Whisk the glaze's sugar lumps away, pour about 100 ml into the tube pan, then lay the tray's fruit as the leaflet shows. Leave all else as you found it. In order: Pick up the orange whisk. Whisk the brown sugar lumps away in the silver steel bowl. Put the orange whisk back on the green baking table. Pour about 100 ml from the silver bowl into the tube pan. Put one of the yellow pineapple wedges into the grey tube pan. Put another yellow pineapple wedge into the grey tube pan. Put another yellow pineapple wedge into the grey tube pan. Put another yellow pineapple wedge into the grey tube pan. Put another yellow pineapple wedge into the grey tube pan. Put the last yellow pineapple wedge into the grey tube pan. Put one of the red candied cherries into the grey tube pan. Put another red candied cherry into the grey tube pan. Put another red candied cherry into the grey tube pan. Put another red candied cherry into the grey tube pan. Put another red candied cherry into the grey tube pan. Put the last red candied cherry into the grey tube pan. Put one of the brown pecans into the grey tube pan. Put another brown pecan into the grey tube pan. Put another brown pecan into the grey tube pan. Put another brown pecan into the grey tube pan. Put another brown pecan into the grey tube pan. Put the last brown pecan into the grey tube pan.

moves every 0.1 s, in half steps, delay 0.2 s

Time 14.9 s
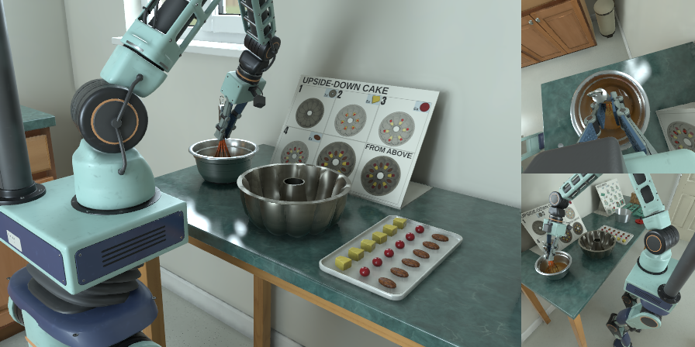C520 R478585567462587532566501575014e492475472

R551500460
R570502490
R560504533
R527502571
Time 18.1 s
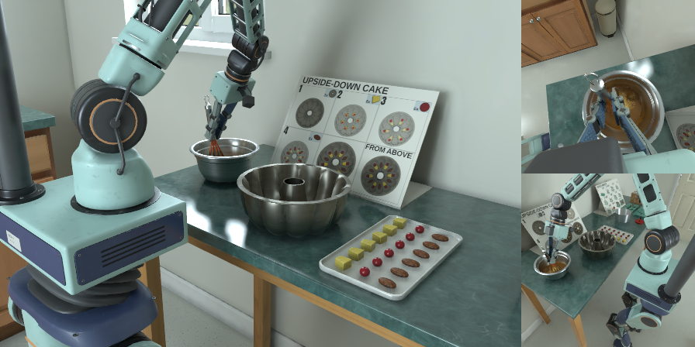C520 R473584562464587533566499575014e490472468

R563502544
R529504571
R475502572
R437498550
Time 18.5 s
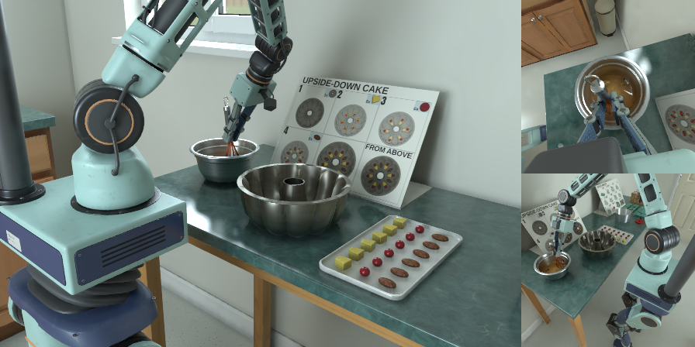C520 R486584560461586533566501575014e497475466

R425496499
R435498456
R477498430
R517500424
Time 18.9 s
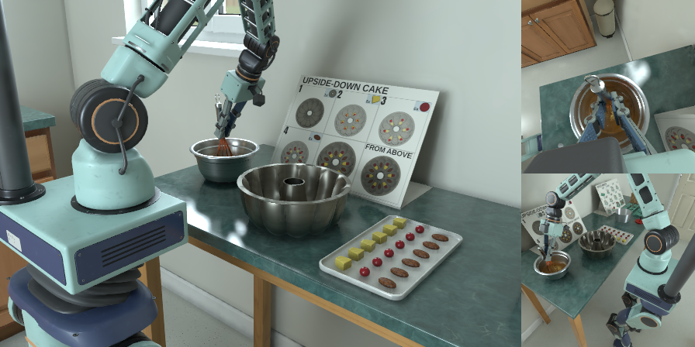C520 R476584570463587532566501575014e493476474

R560502455
R576502497
R561502545
R529504571
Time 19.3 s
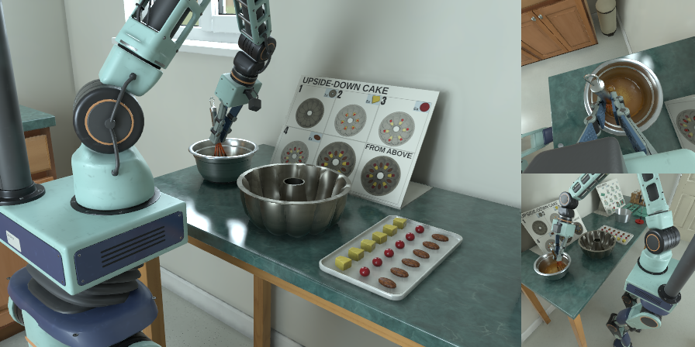C520 R479584556463587533566499575014e493471464

R478502573
R438498551
R425496501
R435496456
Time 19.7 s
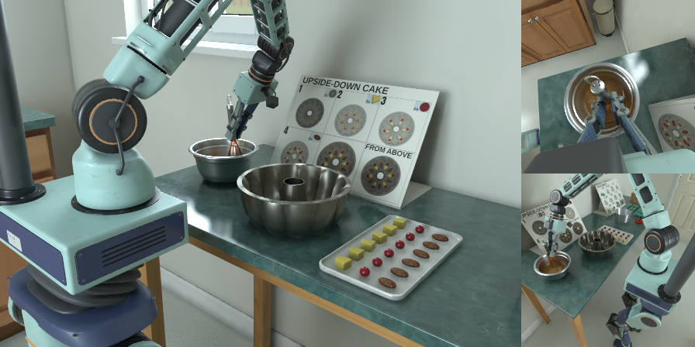C520 R485585569461587532565502576014e497478472

R477498428
R522500425
R557502454
R574504495
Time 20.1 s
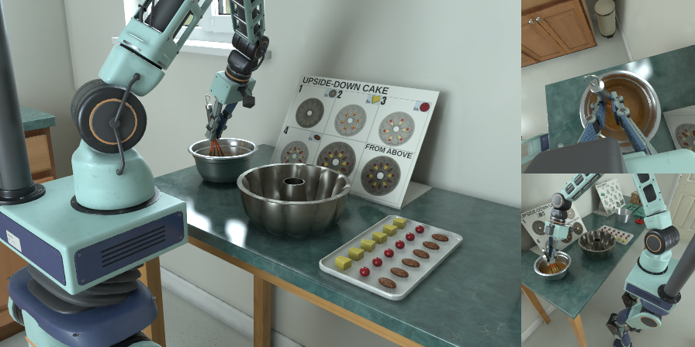C520 R473584562464587534566498575014e491472468

R563502544
R533502572
R509500554
hold
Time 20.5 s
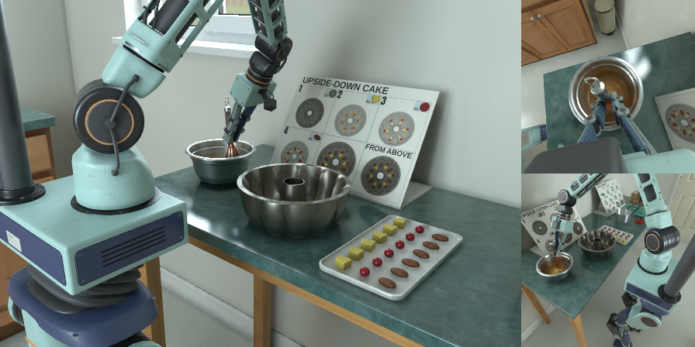C520 R486584560462587532566501575014e497475466

hold
hold
hold
hold
